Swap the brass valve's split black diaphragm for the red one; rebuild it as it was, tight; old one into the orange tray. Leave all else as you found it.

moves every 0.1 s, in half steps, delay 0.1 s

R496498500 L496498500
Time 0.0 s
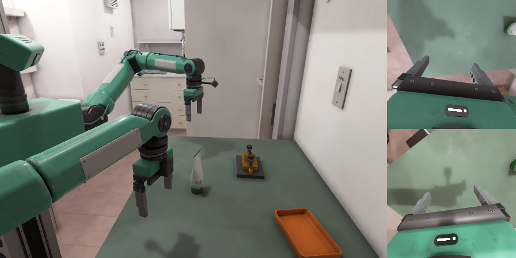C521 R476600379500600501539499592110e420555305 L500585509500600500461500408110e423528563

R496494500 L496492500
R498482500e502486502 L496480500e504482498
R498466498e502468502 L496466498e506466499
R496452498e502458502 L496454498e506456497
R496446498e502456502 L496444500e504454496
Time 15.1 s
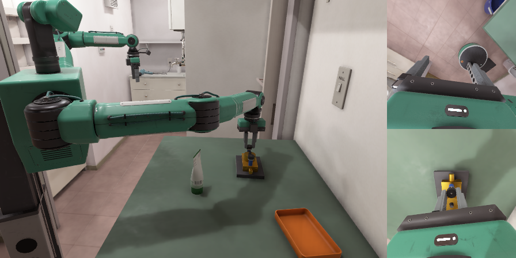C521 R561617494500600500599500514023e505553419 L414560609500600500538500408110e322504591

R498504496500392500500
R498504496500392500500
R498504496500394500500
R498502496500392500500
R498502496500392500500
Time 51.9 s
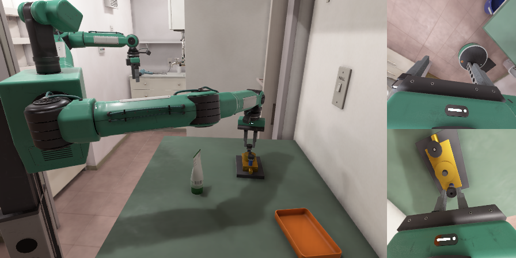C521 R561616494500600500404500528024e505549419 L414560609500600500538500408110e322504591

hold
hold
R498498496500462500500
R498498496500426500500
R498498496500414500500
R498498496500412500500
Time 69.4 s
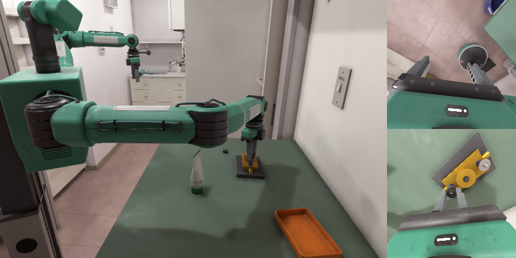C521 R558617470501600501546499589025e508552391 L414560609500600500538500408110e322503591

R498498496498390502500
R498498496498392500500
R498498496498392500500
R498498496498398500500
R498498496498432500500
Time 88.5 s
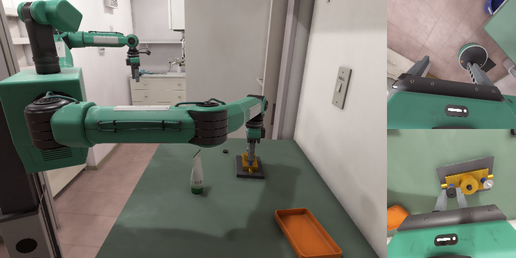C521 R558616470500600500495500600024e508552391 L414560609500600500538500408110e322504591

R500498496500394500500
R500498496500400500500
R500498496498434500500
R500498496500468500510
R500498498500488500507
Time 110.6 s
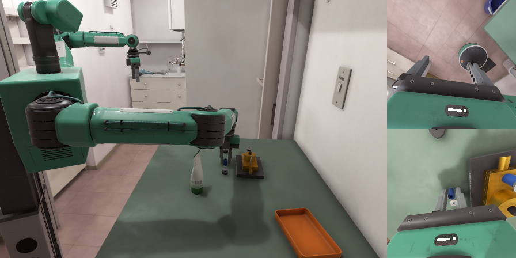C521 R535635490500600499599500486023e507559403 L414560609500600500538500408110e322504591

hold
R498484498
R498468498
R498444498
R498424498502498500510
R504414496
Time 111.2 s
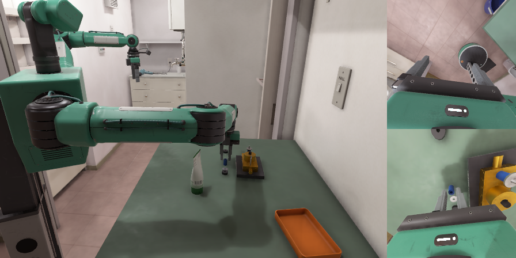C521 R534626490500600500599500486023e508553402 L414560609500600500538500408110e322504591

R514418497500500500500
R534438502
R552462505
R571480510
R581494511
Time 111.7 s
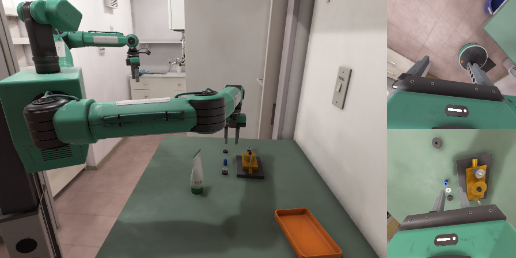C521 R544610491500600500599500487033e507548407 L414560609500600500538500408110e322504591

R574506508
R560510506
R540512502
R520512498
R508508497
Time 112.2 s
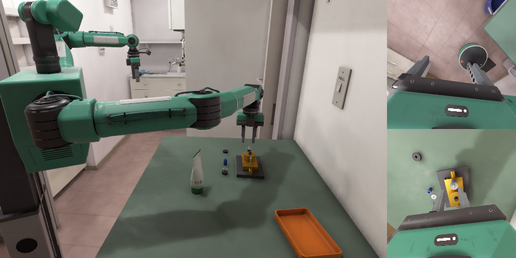C521 R560611494500600500599500487033e506550418 L414560609500600500538500408110e322504591

hold
hold
hold
hold
R498510498
R498522498
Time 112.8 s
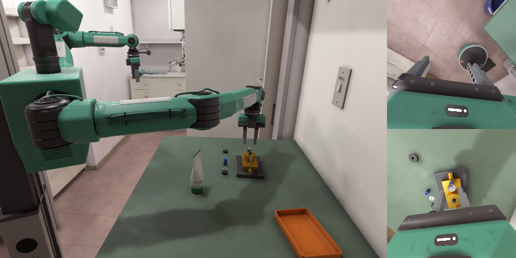C521 R561613494500600500599500487033e505551419 L414560609500600500538500408110e322504591

R498526498
R500522498
R498516496
R498506496
R498500496
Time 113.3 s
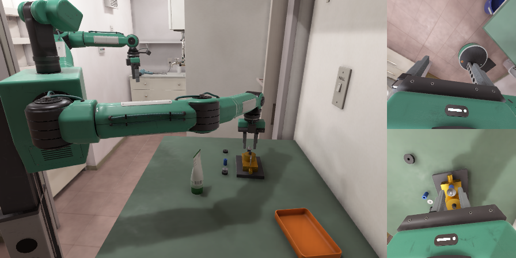C521 R561619494500600499599500487033e505554420 L414560609500600500538500408110e322504591

R498498498500500500487
hold
hold
hold
hold
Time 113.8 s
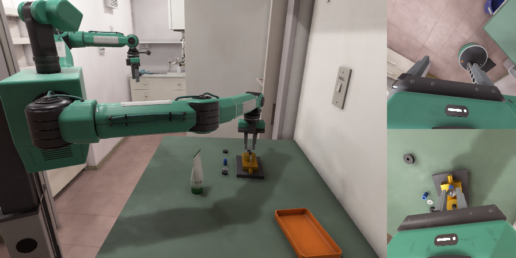C521 R561619494500600499599500487023e505554420 L414560609500600500538500408110e322504591

hold
R498490496
R496480496
R496468496
R496460498
R492462501
R483472506
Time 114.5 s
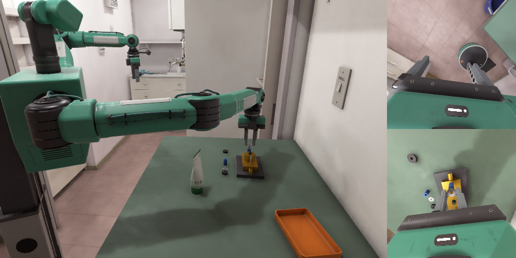C521 R561612494500600500599500487023e505550419 L414560609500600500538500408110e322504591

R466486519
R449498529
R433510541
R425522546
R429544545
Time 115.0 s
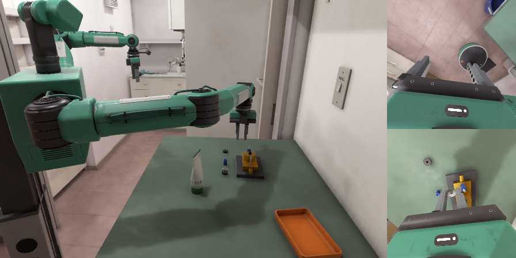C521 R551611501500600499599500487023e505549420 L414560609500600500538500408110e322504591

R442564536
R461578522e493536525
R479580510
R492568501
R496552498
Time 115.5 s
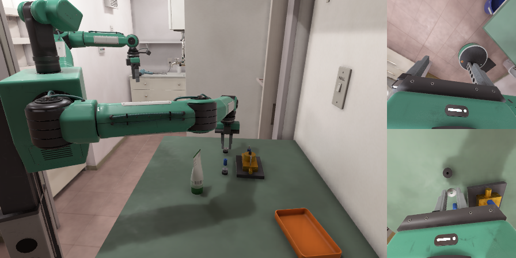C521 R537630510500600499599500487023e503559425 L414560609500600500538500408110e322503591

R498532498
R498518498
R498506498
R498502496
hold
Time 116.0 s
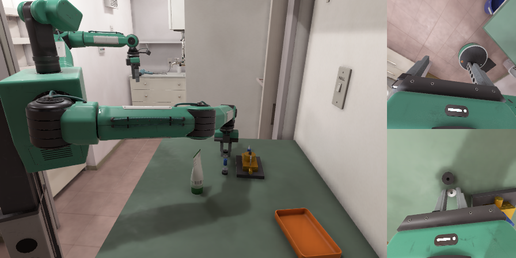C521 R537637511500600500599500487023e503562426 L413560609500600500538500408110e322503591

hold
R498502496500502500510
R498502496500502500508
R500502496500500500500
hold
hold
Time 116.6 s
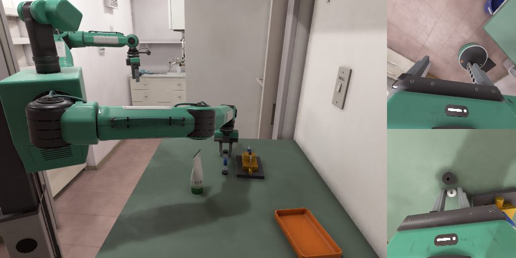C521 R537637510500600500599500486031e503562426 L413560609500600500538500408110e322503591

hold
R500486496
R498468496
R498438496
R498414496500500500494
R503404492
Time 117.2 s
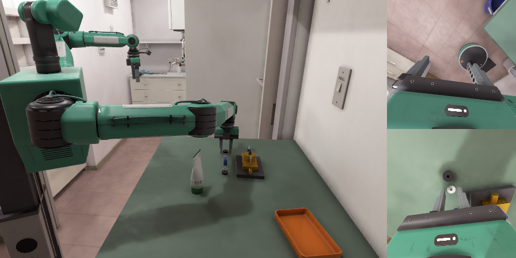C521 R537628510500600500599500486027e504556424 L414560609500600500538500408110e322503591

R511410487
R531432475
R550456463
R565480453
R572492447
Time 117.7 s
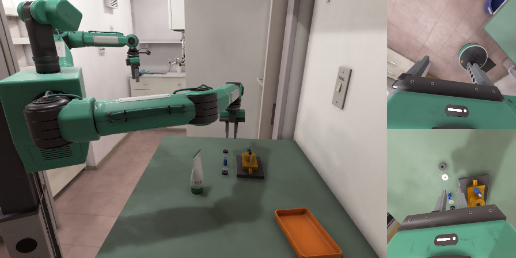C521 R546610505500600499599500486025e505548421 L414560609500600500538500408110e322503591

R566504449
R555510458
R535512472
R518512484
R507508491
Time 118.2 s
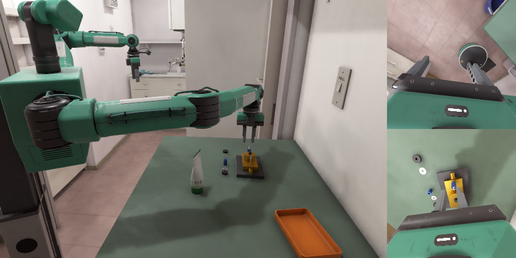C521 R561612494500600499599500486025e505551419 L414560609500600500538500408110e322504591

hold
hold
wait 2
R498508498
R498520498
R498534498
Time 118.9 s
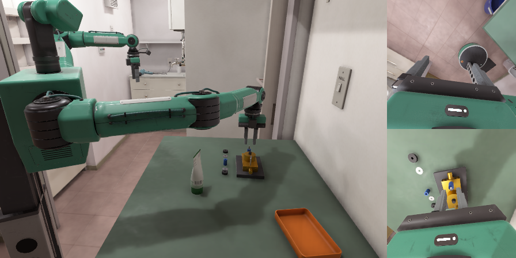C521 R561614494500600499599500486025e505552420 L414560609500600500538500408110e322504591

R498540496
R496534496
R498520496
R498510496
R496506498
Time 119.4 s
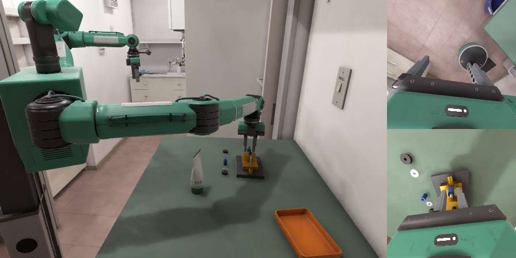C521 R561622494500600499599500486025e505556420 L414560609500600500538500408110e322504591

hold
hold
R498498496502500500485
hold
hold
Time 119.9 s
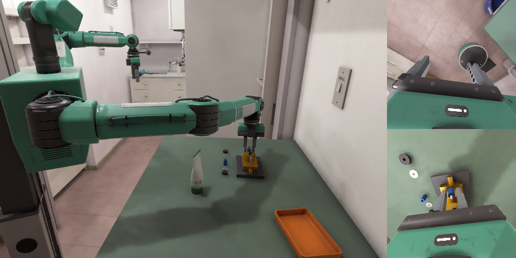C521 R561623494500600500599500486015e505556420 L414560609500600500538500408110e322504591

hold
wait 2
R498486498
R498470498
R498444496
R496426496
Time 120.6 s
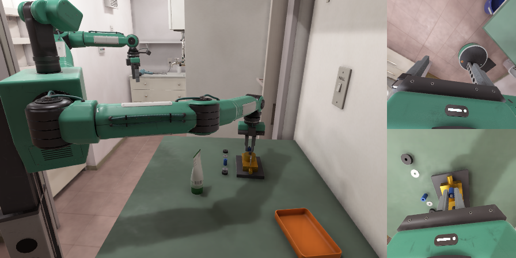C521 R561619494500600500599500486015e505553419 L414560609500600500538500408110e322504591

R496432496
R496454496
R492478499
R484492502
R467498507
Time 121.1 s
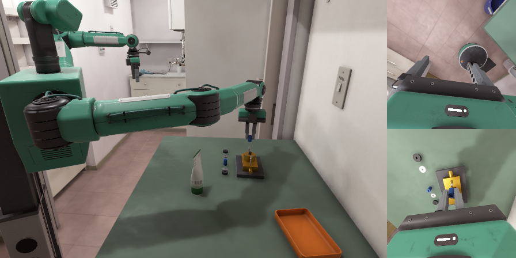C521 R561607494500600500599500486015e505548418 L414560609500600500538500408110e322504591

R449498511
R428498514
R418500517500500500500
R424510516
R440524514
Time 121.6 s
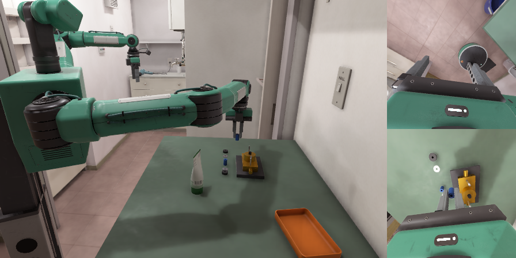C521 R545607498500600500599500486015e506547413 L414560609500600500538500408110e322504591

R461546508
R477566504e499526508
R490578499500500500500
R496578498
R498566498
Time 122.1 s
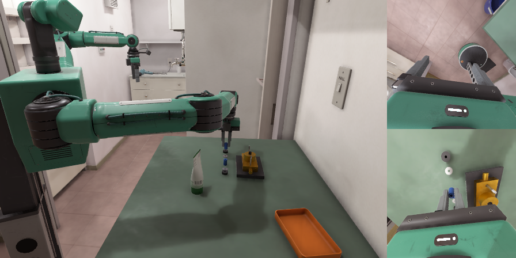C521 R536621501500600499599500486015e506552413 L414560609500600500538500408110e322503591

R500554498
R498534496
R498518496
hold
hold
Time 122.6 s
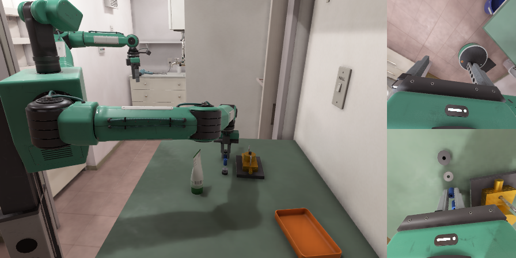C521 R536634501500600500599500486015e506559415 L414560609500600500538500408110e322503591

hold
R498502498500500500510
R498502498500500500508
hold
hold
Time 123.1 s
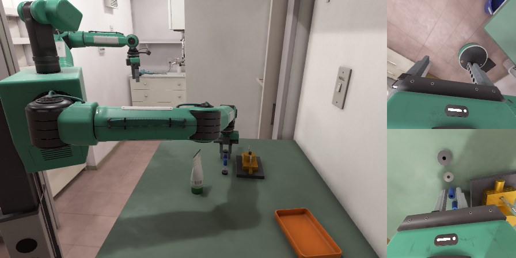C521 R536635501500600500599500486023e506559415 L414560609500600500538500408110e322504591

R498496496
hold
hold
hold
R498486498
R498470498
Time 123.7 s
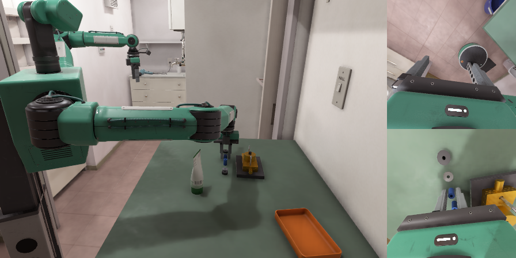C521 R536634501500600500599500486023e506559414 L414560609500600500538500408110e322504591

R498444496
R500424496500500500535
R505414492
R512418485
R529438473
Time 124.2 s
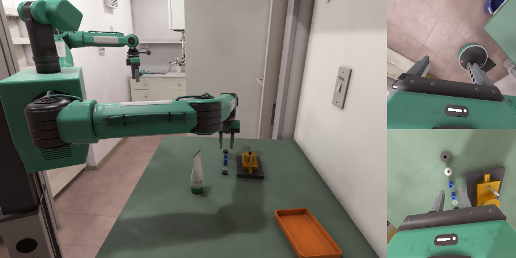C521 R536619500500600500599500486046e506551413 L414560609500600500538500408110e322503591

R547462459
R564482444
R573494439
R568504443
R553510453
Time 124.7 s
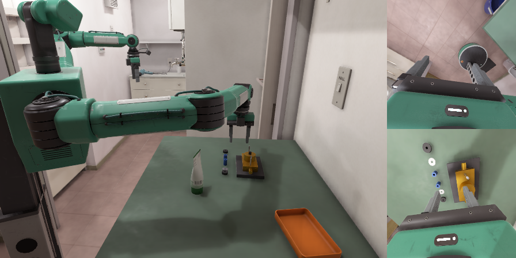C521 R553610488500600500599500486058e507548406 L414560609500600500538500408110e322503591

R533512469
R518512482
R507508489
hold
R498498496
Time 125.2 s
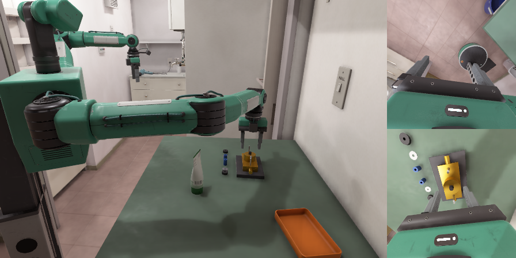C521 R560613482500600499599500486058e507550405 L414560609500600500538500408110e322504591

hold
hold
R498510498
R498522498
R498536496
R498542496
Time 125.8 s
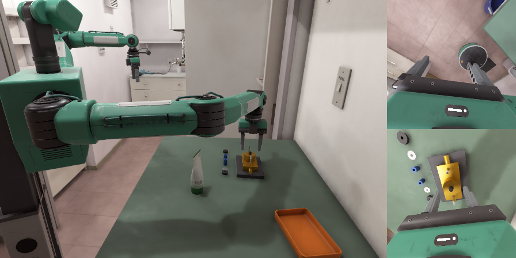C521 R560616482500600499599500486058e507552405 L414560609500600500538500408110e322504591

R498538498
R498524498
R498512498
R498506496
hold
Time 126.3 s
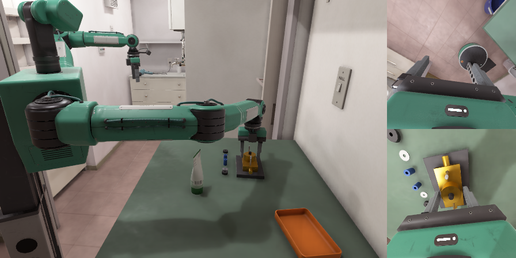C521 R560624482500600499599500486058e507555406 L414560609500600500538500408110e322504591

hold
R498498498500500500460
R498498498500500500460
R498498498500500500460
R498498496500500500490
